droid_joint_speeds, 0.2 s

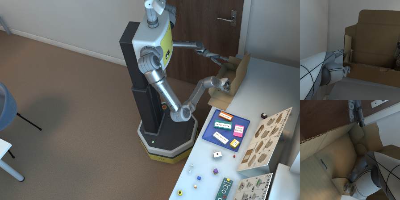R joints 28 22 -75 98 -3 -47 6, 518 58 829, 52 -10 -85, 20 98 1, 0, tips 17 43 133, 18 55 135, 7 49 68, -11 47 60. L joints -26 12 5 110 75 -33 -22, 412 286 804, 41 -63 -66, -91 -24 -33, 59, tips 26 -88 116, 36 -158 101, 6 -170 105, -25 -159 103. Torso joints 863. Base. Camera 620 -1325 2587, -29 54 -79, 94 29 -15

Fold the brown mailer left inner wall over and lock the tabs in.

[0.00, 0.00, 0.00, 0.00, 0.00, 0.01, 0.00, 1.00, 0.000, 0.000, 0.000, 0.000, 0.000, 0.000, 0.000, 0.000, 0.000, 0.000, 0.000, 0.000, 0.06, 0.03, -0.13, -0.06, 0.11, 0.31, -0.19, 0.41, 0.000, 0.000, 0.000, 0.004, -0.006, -0.017, 0.000, 0.000, 0.000, 0.000, 0.000, 0.000, 0.000, 0.000, 0.000, 0.00]
